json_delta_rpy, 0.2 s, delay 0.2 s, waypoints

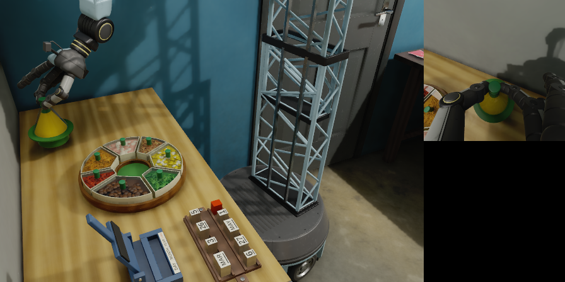R 826 -182 1009, 75 13 -65, 17 -99 0, 14, tips 0 -20 175, 30 106 171, 0 18 177, -30 105 171. Camera 983 915 1525, -48 -68 -56, -82 58 0

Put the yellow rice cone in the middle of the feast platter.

{"arm": {"position": {"x": -52.6, "y": 98.6, "z": 40.0}, "rotation": {"roll": 0.1, "pitch": -0.1, "yaw": 0.1}, "grip": 0.00, "thumb": {"thumb_x": 0.0, "thumb_y": 19.4, "thumb_z": -8.9}, "index": {"index_x": 0.0, "index_y": -6.2, "index_z": 3.8}, "middle": {"middle_x": 0.0, "middle_y": -30.4, "middle_z": -15.0}, "ring": {"ring_x": 0.0, "ring_y": -9.8, "ring_z": 4.9}}}
